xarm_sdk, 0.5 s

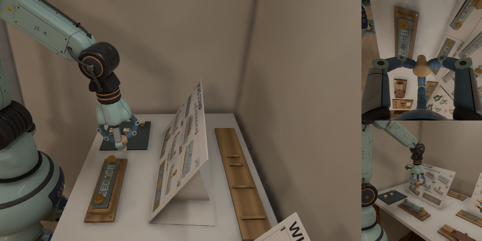R 317 -96 176, 6 -2 -100, 90 -42 7, 28, tips 0 -22 131, 19 11 132, -20 11 132. Base. Camera 402 -628 618, 14 81 -58, 99 -16 1
arm.set_servo_cartesian([316.6, -96.4, 176.3, 176.2, -0.5, 64.9])
arm.set_gripper_position(170)
arm.move_thumb(0.0, -21.9, 131.3)
arm.move_index(19.2, 11.3, 131.7)
arm.move_middle(-19.6, 11.1, 131.6)
base.move(0.0, 0.0, 0.0)

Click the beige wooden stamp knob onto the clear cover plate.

arm.set_servo_cartesian([253.0, -112.0, 113.8, 176.1, -0.3, 62.2])
arm.set_gripper_position(81)
arm.move_thumb(0.0, -7.3, 122.3)
arm.move_index(-2.2, 0.1, 116.2)
arm.move_middle(2.9, -0.6, 113.1)
